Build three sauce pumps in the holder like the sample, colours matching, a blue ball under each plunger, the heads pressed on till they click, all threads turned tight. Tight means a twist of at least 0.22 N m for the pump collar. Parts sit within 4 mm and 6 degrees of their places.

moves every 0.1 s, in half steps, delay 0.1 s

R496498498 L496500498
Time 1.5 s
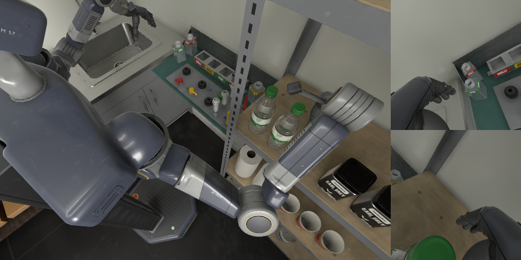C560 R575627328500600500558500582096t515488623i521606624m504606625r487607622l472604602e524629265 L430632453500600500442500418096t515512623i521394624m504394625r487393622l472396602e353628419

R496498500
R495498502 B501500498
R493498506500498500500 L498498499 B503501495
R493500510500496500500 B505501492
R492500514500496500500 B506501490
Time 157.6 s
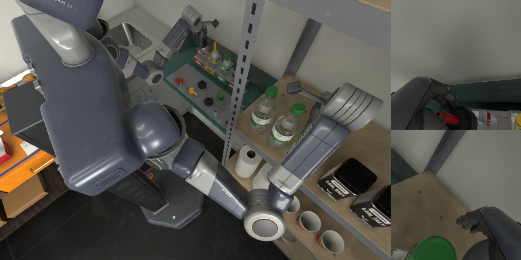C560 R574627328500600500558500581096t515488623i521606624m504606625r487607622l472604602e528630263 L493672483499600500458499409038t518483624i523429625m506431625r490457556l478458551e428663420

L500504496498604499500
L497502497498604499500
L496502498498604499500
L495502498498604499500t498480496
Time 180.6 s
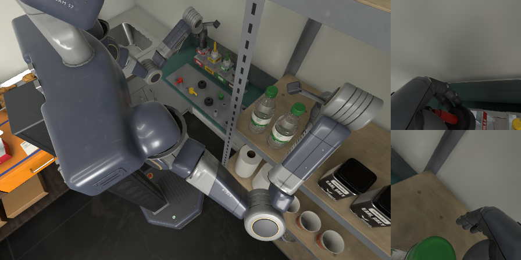C560 R574627328500600500558500581096t515488623i521606624m504606625r487607622l472604602e528630263 L494674483500600499499499400048t515484624i524422626m506422626r490460563l478460558e435660422

L499498497499442502500r500500502l501500501
L496498498500478500500r500500502
L496500498500496500500
hold
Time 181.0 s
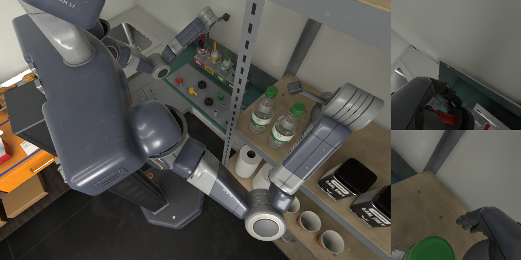C560 R575627328500600500558500581096t515488623i521606624m504606625r487607622l472604602e528630263 L494674483501600500535499406048t515484624i524422626m506422626r490460566l479460559e440656423

L496500500t500496500i500505500m500505500
L496500500500504500500t500495500i500506500
L496500500500514500500i500506500m500505500
L496500500500548500500t499500500i500501500m500501500
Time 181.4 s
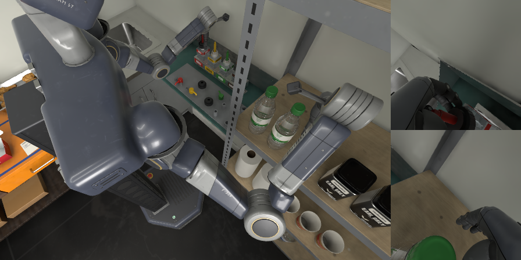C560 R575627327500600500558500581096t515488623i521606624m504606625r487607622l472604602e528630263 L494674482500600500532500405041t515482624i524426626m506426626r490460566l479460559e439657423

L497500501500584500500t500492499i499504499m500504499r500500499
L496500500500598500500t500484497i499508498m500507497r500500497l500500497
L496498500500602500500t501479496i499511498m500509497
L498498499500602500500t501482496i499510498r500500497l501500497
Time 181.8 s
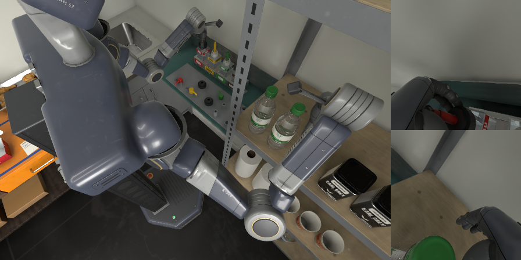C560 R574627327500600500558500581096t515488623i521606624m504606625r487607622l472604602e528630263 L494674483499600499472499404039t516481624i524427625m506427625r490460564l479460558e428663421

L498498499501602498500t501481496i499510498r500500497l501499498e462498520
L498500499499602497500l501499498
L497500501498600499500i499511498r500500497l500500498
L497498501500600500500l500500498
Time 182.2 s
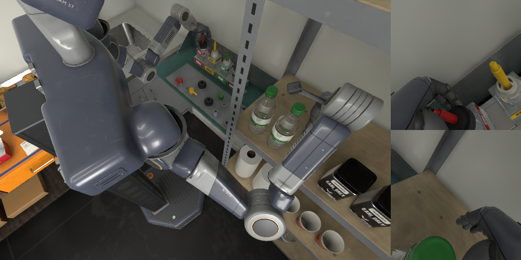C560 R574627328500600500558500581096t515488623i521606624m504606625r487607622l472604602e528630263 L494674483499600500413499450038t516480624i524427625m506427625r490460561l479460555e422661427

L496498498500602500500t500481496r500499497l500500498
L496500498498602499500
L498500499498602499500r500499498l500499498
L498500499500602500500
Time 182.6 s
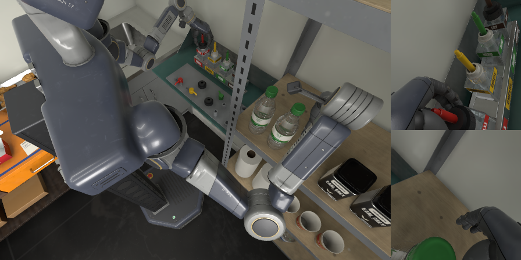C560 R574627328500600500558500581096t515488623i521606624m504606625r487607622l472604602e528630263 L494674483499600500403499524038t515480624i524427625m506427625r490459558l479460553e425648440

L496498498501594498500r500499498
L496498498499558497500
L496498498500522500500t501484496i499509498m500507498r500499499
Lt500488498i499508499m500505499r499498499
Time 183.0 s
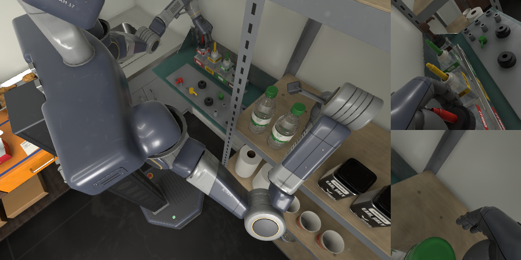C560 R575627328500600500558500581096t515488623i521606624m504606625r487607622l472604602e528630263 L494675483500600500430500571038t515480624i524427625m506427625r490458556l478459551e431637446

hold
hold
hold
hold
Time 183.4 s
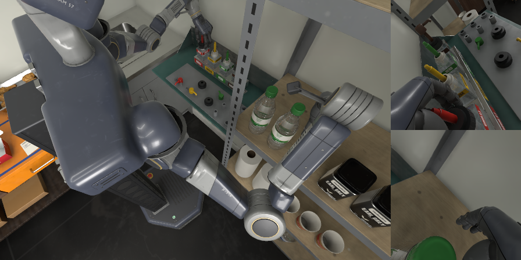C560 R574627328500600500558500581096t515488623i521606624m504606625r487607622l472604602e528630263 L494674483500600500431499572039t515481624i524427626m506427625r489457556l478459551e431637446

L498498499500496500500t500493499i499504499m500503499
L498498499500488500500t501500500i500499500m500501500
L496500498500454500500t500501500i500498500m500498500
L496500498500418500500t500503500i500497500m500497500
L496498498500402500500t500503500i500496500m500496500
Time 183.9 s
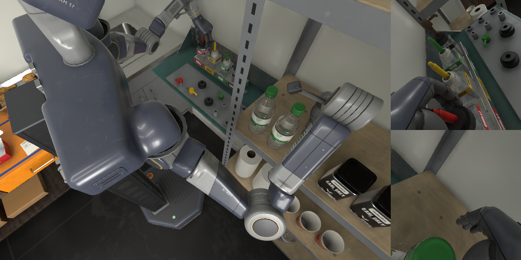C560 R575627328500600500558500581096t515488623i521606624m504606625r487607622l472604602e528630263 L494675483499600500415499553042t515482624i524425626m506425625r489457556l478459551e426646441

L496498498500398500500i500497500
L498498499500398500500
L501498498500398500500
L501498498500398500500
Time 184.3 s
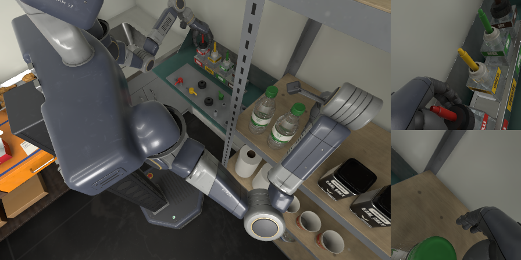C560 R574627328500600500558500581096t515488623i521606624m504606625r487607622l472604602e528630263 L493674483499600500402499479048t515485624i524422626m506422625r489457556l478459551e422659429

L499500497502400501500r500501502l500501502e508524464
L499500497502400501500r500502506l500501503
L498498499500398500500r500501504l501503504
L500498500500398500500t500499500r501503504l501501505
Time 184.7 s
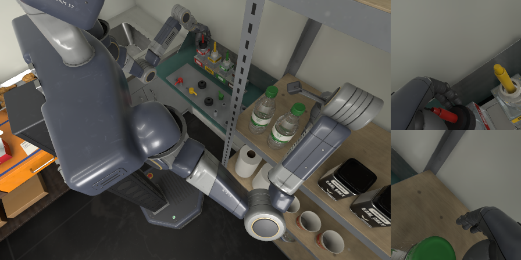C560 R574627328500600500558500581096t515488623i521606624m504606625r487607622l472604602e528630263 L493674483500600500444499417048t515485624i524422626m506422625r490459559l478460554e425663422

L500500500499398502500i500501500r501502504
L500500500499398502500l500500503
L498500499501406503500r500500502
L498498499501440503500r500500502l500500502
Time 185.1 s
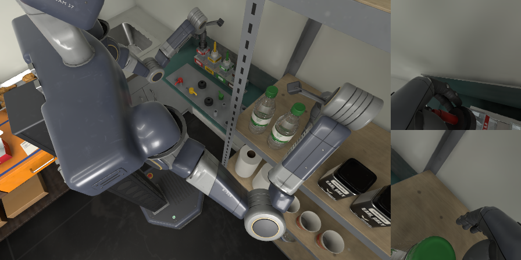C560 R575627328500600500558500581096t515488623i521606624m504606625r487607622l472604602e528630263 L494674483500600499517499402047t515484624i524422626m506422625r491461564l478461558e438658423

hold
L496498498r500499501
Lr499499501
hold
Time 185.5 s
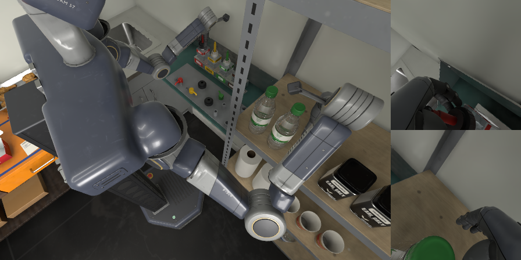C560 R574627327500600500558500581096t515488623i521606624m504606625r487607622l472604602e528630263 L494674483500600500534500406047t515484624i524422626m506422625r491460565l478461560e440657423

hold
hold
L497502501
hold
